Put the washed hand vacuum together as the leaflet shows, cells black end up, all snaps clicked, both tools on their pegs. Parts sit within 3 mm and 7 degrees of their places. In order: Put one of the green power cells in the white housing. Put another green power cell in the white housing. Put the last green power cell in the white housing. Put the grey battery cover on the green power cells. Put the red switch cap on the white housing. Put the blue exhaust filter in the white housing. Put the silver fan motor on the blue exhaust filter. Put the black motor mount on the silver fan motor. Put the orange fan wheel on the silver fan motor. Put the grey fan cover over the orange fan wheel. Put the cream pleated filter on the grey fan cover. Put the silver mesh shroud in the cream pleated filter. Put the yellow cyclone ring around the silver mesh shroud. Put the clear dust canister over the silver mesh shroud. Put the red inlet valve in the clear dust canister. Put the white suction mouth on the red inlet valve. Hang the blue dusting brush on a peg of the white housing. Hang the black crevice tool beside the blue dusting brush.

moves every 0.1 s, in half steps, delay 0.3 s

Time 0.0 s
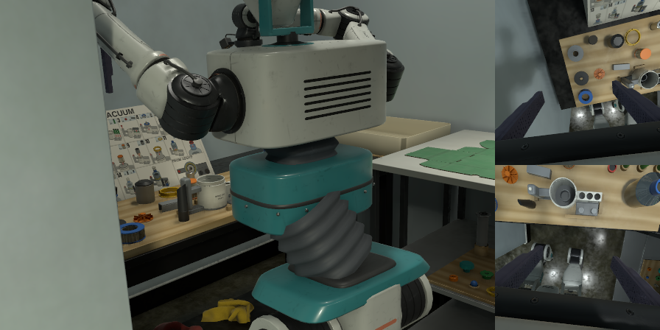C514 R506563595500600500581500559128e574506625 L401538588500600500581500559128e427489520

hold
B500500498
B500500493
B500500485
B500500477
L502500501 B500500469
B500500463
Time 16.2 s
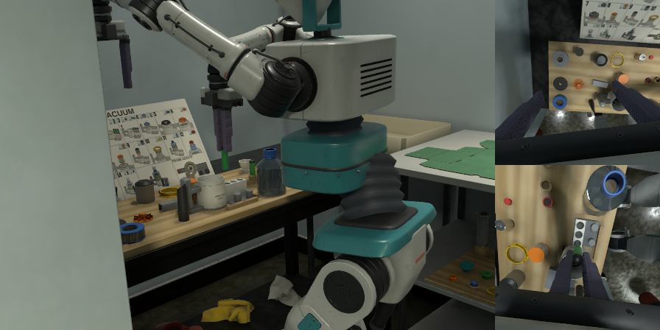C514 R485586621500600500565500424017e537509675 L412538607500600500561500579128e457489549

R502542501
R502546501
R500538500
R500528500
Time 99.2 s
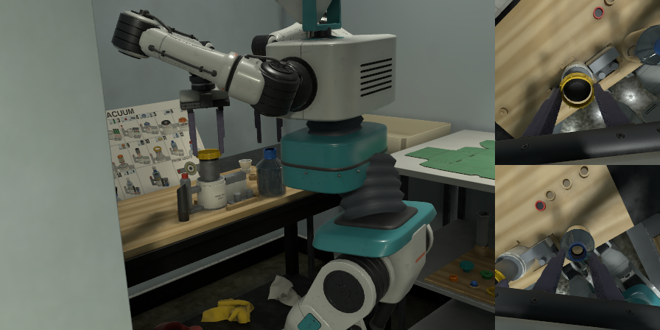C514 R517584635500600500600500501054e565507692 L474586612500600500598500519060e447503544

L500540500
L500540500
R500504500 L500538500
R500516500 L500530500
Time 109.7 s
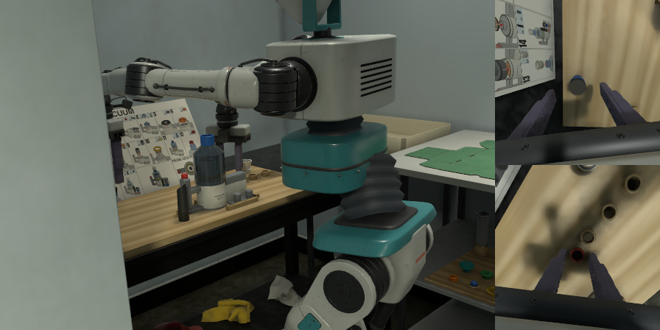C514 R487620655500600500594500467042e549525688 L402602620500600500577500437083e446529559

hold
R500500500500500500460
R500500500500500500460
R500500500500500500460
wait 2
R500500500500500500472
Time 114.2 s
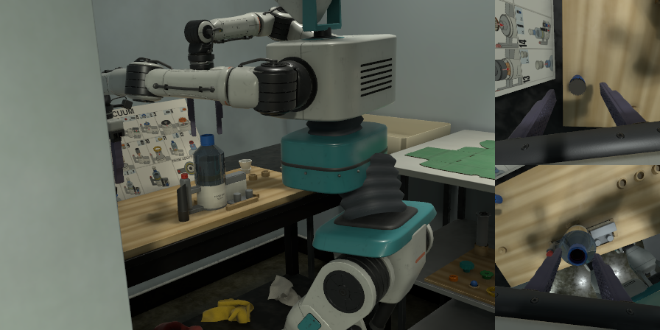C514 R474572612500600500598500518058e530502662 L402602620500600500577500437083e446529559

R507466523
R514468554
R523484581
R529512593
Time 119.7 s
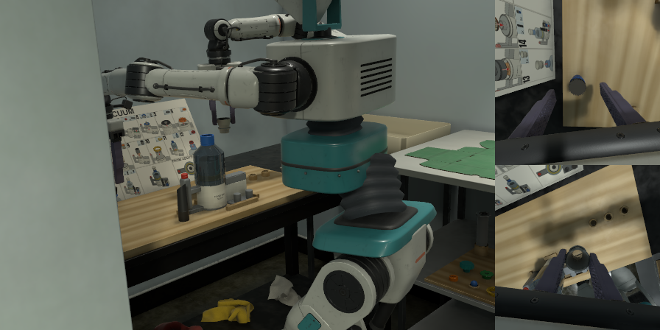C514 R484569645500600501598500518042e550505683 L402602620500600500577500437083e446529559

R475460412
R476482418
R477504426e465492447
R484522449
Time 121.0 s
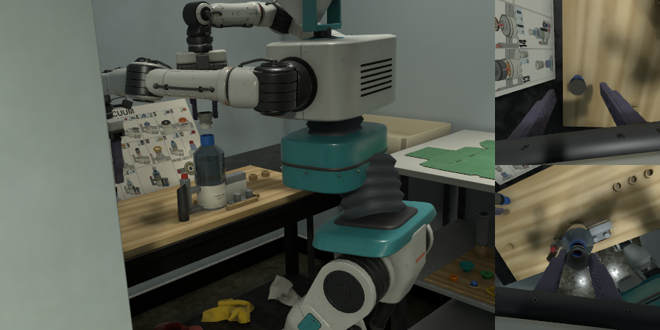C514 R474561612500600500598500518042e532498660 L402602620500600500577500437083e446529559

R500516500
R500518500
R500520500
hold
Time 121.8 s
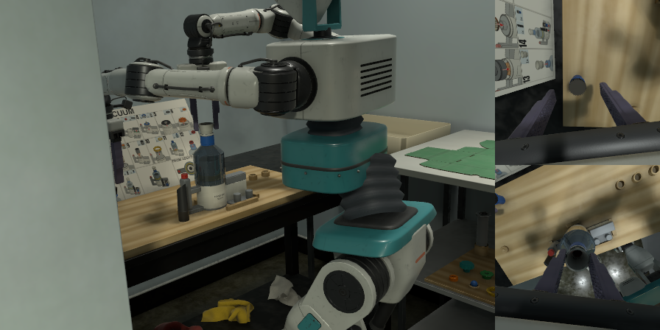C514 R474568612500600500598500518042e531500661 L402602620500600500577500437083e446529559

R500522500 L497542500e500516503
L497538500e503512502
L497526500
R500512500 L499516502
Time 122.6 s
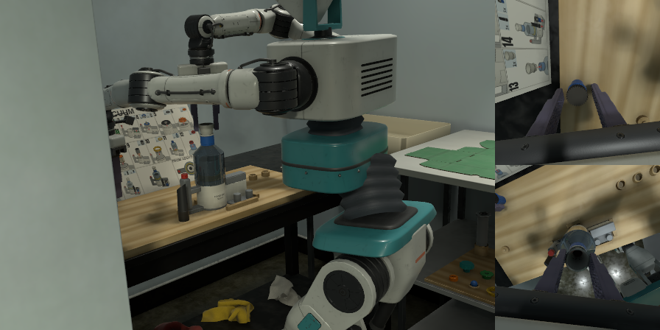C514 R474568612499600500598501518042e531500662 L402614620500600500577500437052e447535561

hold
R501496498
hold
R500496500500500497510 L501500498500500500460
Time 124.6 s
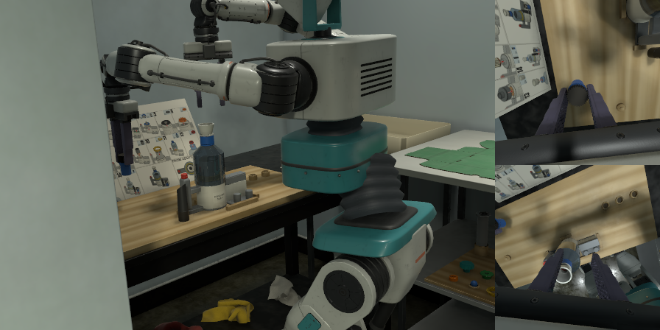C514 R479555635500600499598501519052e543498673 L419586620499600501563501422036e444516548

R520492602 L580422499498526499500e512460494
R518494598 L578422500500526497500e514460498
R517502589 L578422500500528497500e516460502
R514512577 L578424500498528499500e518462506
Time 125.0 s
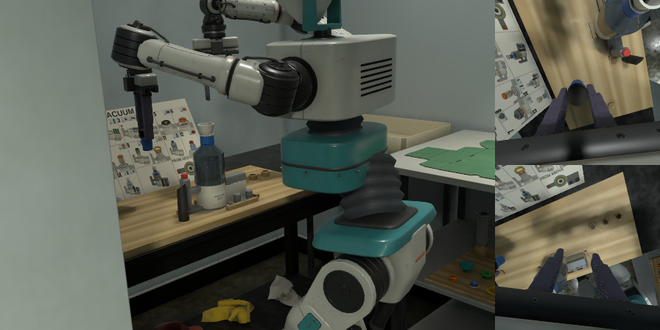C514 R483553657500600499598501519052e553499682 L436569619499600500546501411036e445507545

R509524550 L578424500498526499500e521462509
R504528524 L578428500498528499500e524464511
R501518508 L588450501498532499500e520472513
L598474501500534497500e516480515
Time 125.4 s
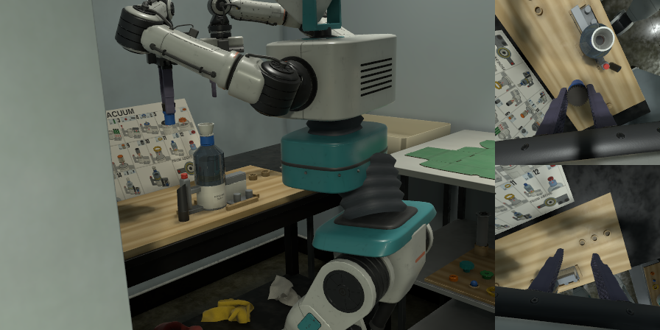C514 R486555673500600499598500519052e559502687 L453552620499600500527500404036e449498545

L604492500501536498500e515484517
L604504500500536500500
L590530499498530499500
L571558500500524497500
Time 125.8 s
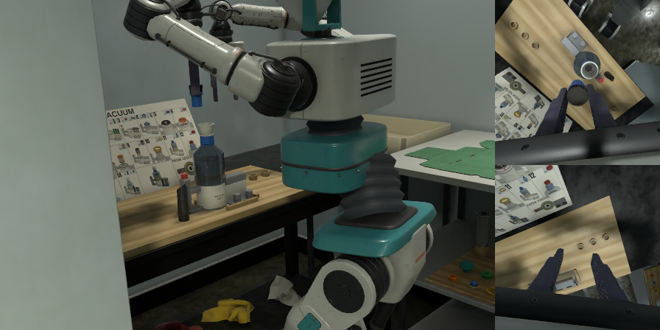C514 R486558675500600500598500519052e559503688 L474545619500600500501500400036e454493549

L554582499500518497500e492526519
L546596500500516497500e493530522
L543600500501516498500e492536527
L540600501500514500500e494538531
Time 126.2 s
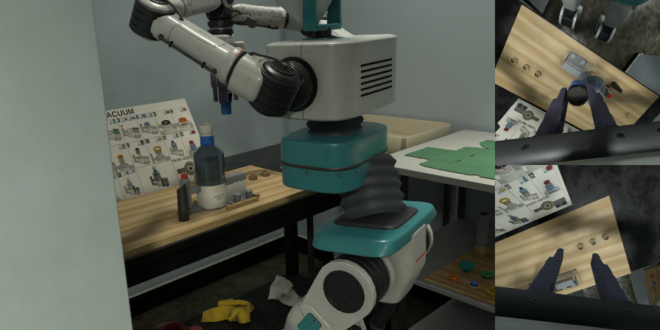C514 R486558675500600500598500518052e559503688 L491556619500600500482500402036e454495554

R500502500 L538600500500512500500e497538533
L536600500501512498500e500540533
L526594500501508498500
L513586500503504500500
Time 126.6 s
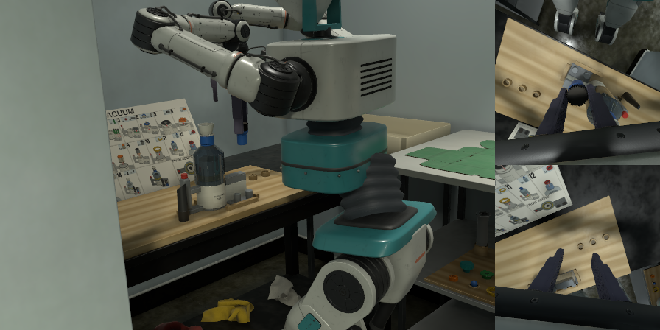C514 R486558674500600500598500519052e559503688 L500578619500600499471499404036e453503561

L504568501502502501500
L502546501
L500524500500500500500
hold
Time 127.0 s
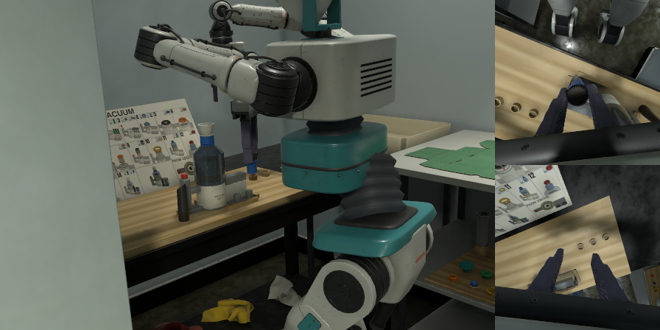C514 R486558675500600500598500518052e559503688 L503597619500600500467500406036e453512566

hold
hold
L486504505
L475510506
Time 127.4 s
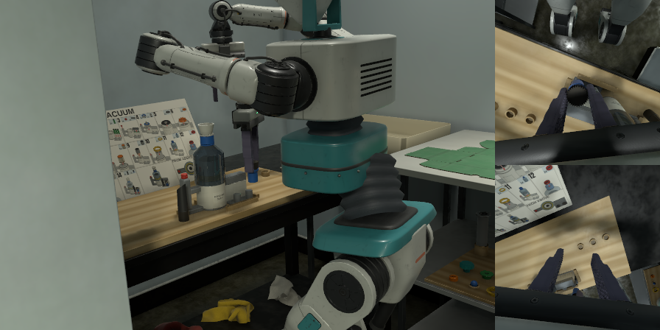C514 R486558675500600500598500518052e559503688 L503600619500600500467500406036e453514567

L482522504
L494530501
L500526500e502508507
L500522500e500504503
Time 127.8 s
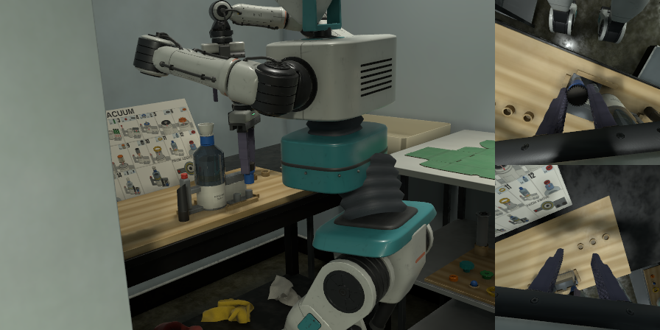C514 R486558674500600500598500518052e559503688 L500603620500600500467500406036e451516566

L500524500
L500530500
L500528500
L500522500
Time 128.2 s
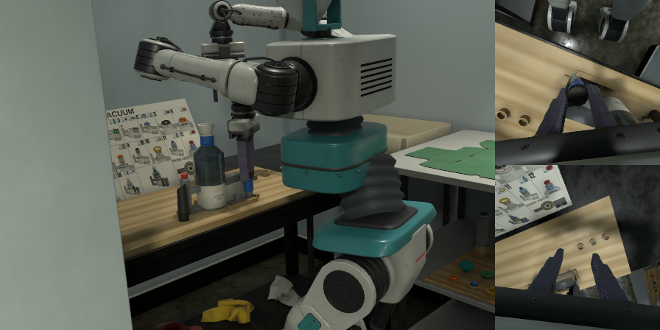C514 R486558675500600500598500518052e559504688 L500608620500600500467500406036e451518567

L500512500
hold
hold
L500502500500500500510
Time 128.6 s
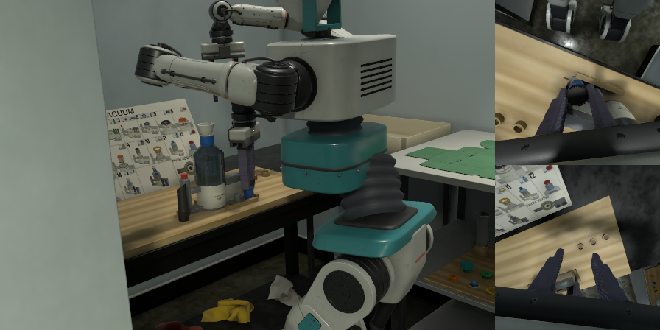C514 R486558674500600500598500518052e559503688 L500613620500600500467500406036e452521568

L500502500500500500509
hold
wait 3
L500486500
L500460500
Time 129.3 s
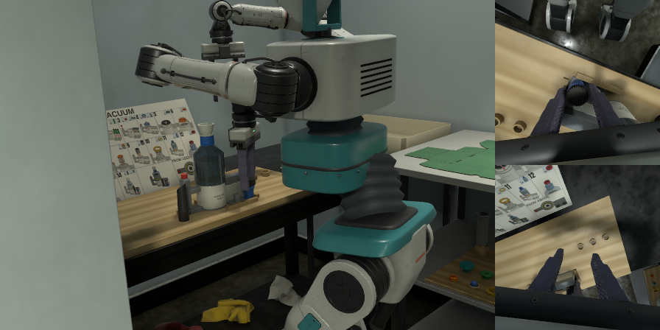C514 R486558675500600500598500518052e559504688 L500613620500600500467500406045e452521568

L497432498
L492410494e498446473
L486398489500496500500
L479394481500494503500
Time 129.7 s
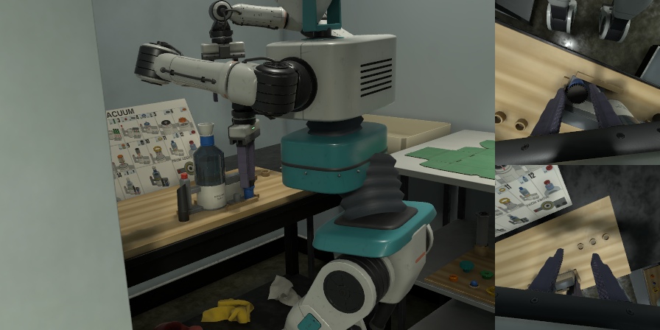C514 R486558675500600500598500518052e559504688 L500607620500600500467500406045e451517566

L471396475500494503500
L465400473499494502500e496454446
L461404469499494502500e499456443
L456404466500492503500e498462440
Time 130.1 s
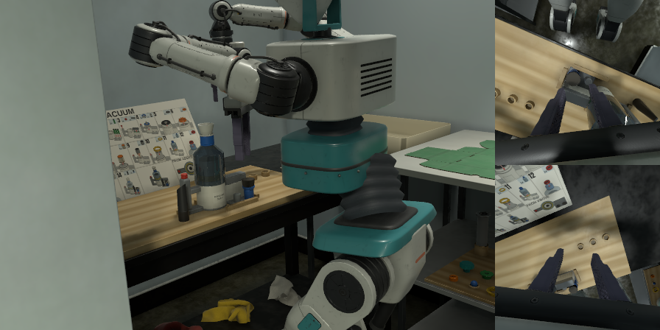C514 R486558675500600500598500518052e559504688 L496585617498600501469501405045e450505556

L448418457499490504500e496472436
L438438449501488506500e493484431
L427462443499486507500e489498423
L418484436499484507500e487510416
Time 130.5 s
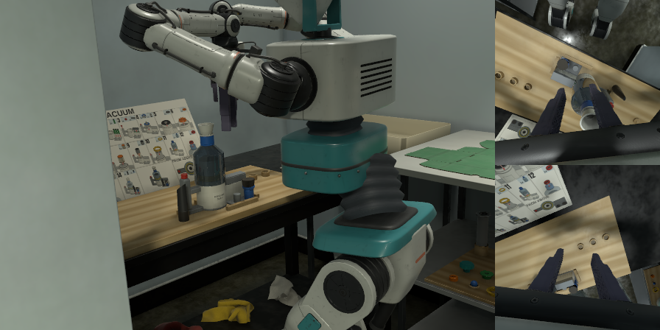C514 R486558675500600500598500518052e559503688 L487563610497600502475501403045e449497543

L423518440499486507500e486524423
L441558452499490504500e484538442
R500500500 L456588466499492504500e484546459
L464600472499492504500e485546468
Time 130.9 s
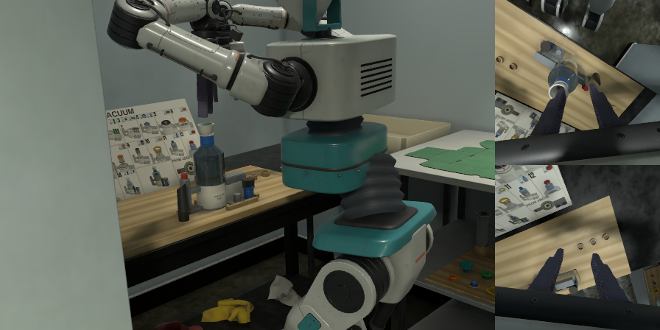C514 R486558675500600500598500518052e559503688 L471557597492600502485501401045e446499525

L470598474499494504500e487546475
L474590477500494503500e490542477
L480576484
L489558491
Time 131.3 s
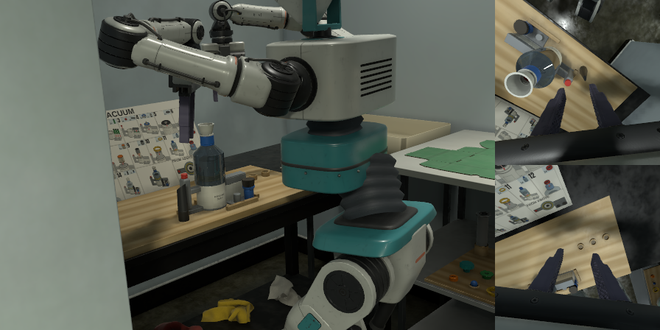C514 R486558674500600500598500518052e559503688 L461576589489599501492500400045e443510517

L495536496
L498514499
hold
hold
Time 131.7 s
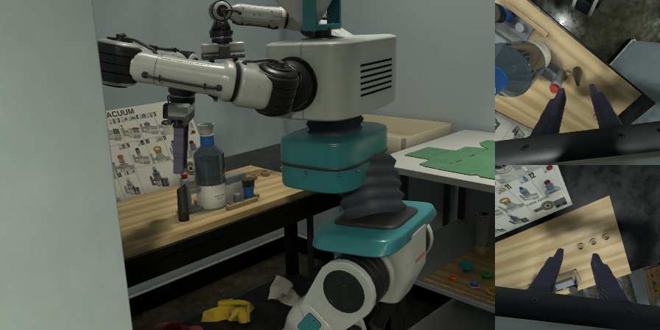C514 R486558674500600500598500518052e559503688 L457591586489599501494500400045e442516514

L500500500500500500485
hold
hold
hold
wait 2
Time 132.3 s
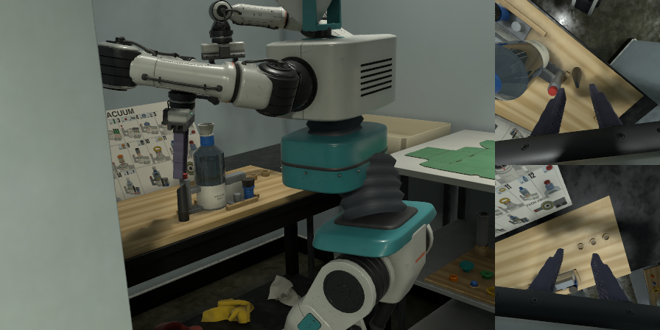C514 R486558674500600500598500518052e559503688 L457592586488599501494500400045e442516514

L500508500500498500500
L499522502
L499536502
L498542499
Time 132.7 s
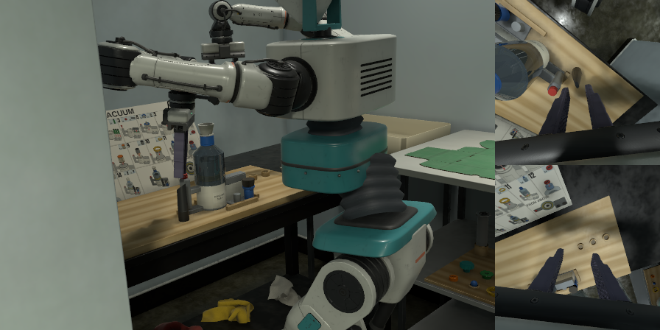C514 R486558674500600500598500518052e559503688 L457593586488599501494500400030e441516514

L498538499
L500530500
L502518501
hold
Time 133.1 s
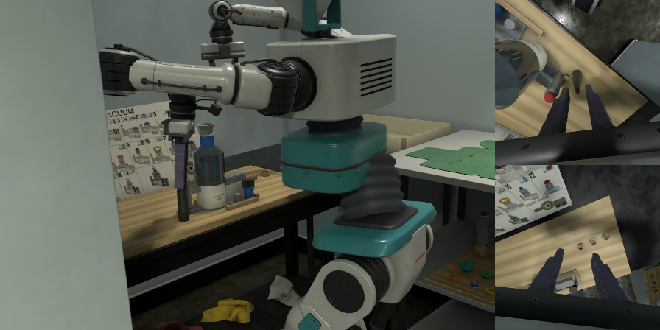C514 R486558674500600500598500518052e559503688 L457601586488599501494500400030e441520515

hold
hold
L500500500500500500470
hold
hold
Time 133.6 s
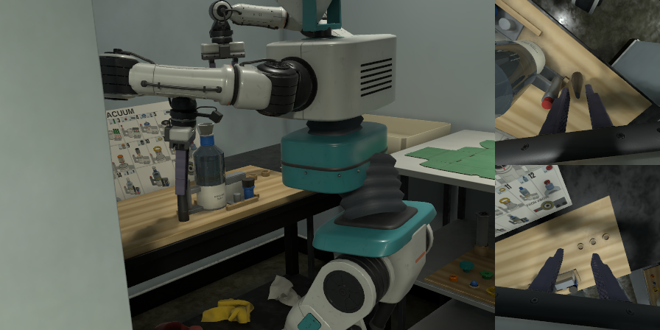C514 R486558674500600500598500518052e559503688 L457603586488599501494500400030e440521516

hold
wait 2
L500486500
L498464499e505476497
L500438500
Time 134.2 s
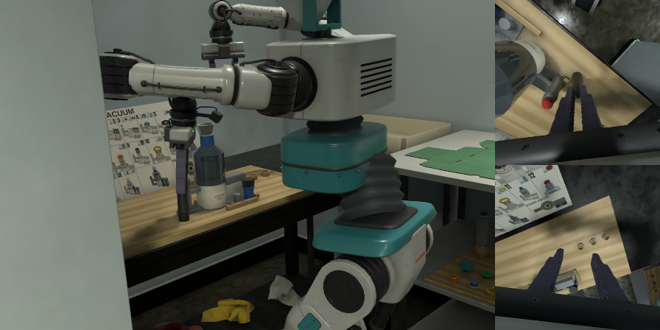C514 R486558674500600500598500518052e559503688 L457603586488599501494500400011e440521516

L500416500
L500402500
L500398500
L503398502499496502500e513454503
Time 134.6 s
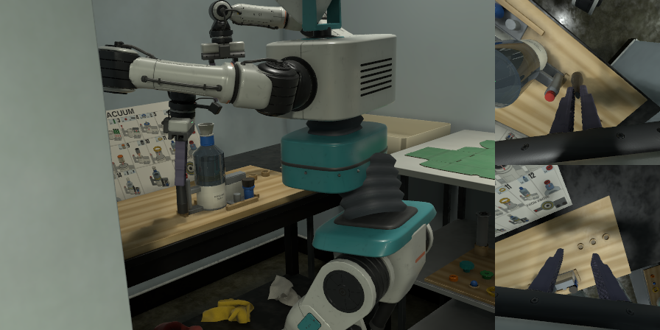C514 R486558674500600500598500518052e559503688 L457593586488599501494501400011e442515514

L509398507499494502500e516450512
L520402513498488499500e516448525
L534406521498480499500e517446536
L542410528500476500500e523442548
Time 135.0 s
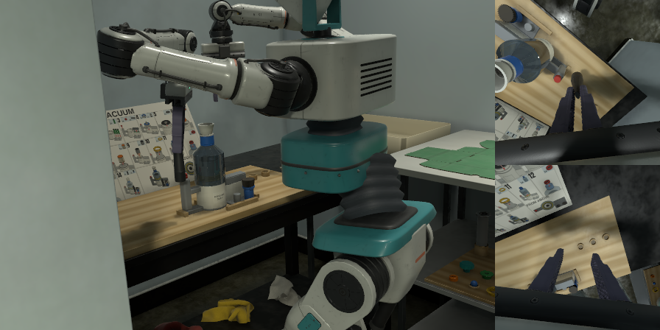C514 R486558674500600500598500518052e559503688 L457573586488599501496501400011e444508513

L547414531500474500500e527442549
L547414534500472500500e532442550
L548416533500470500500e537444550
L551434535500468500500e539450548
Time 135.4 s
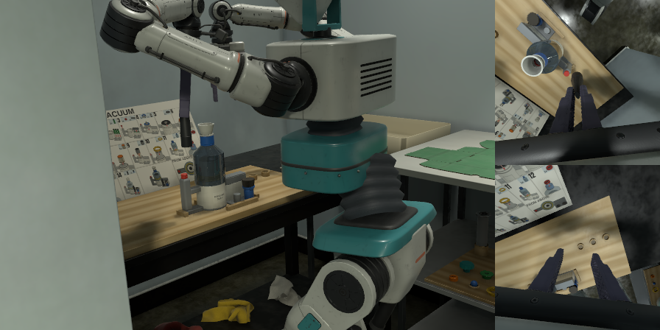C514 R486558674500600500598500518052e559503688 L465550591488599499511500401011e450493523

L556468536500468500500e536460551
L559494538500466500500e533470551
L559504541501464498500e533474551
L553526536501468498500e524486544
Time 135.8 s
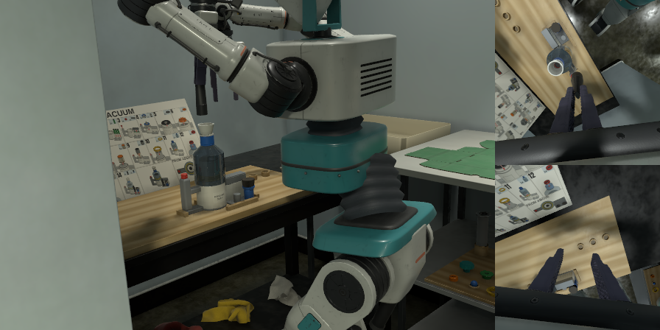C514 R486558674500600500598500518052e559503688 L476534599488599496534500406011e458482535

L541564529501476498500e507502536
L530594521501482498500e497514533
L526600518501484498500e494520533
L522600514501488498500e493524532
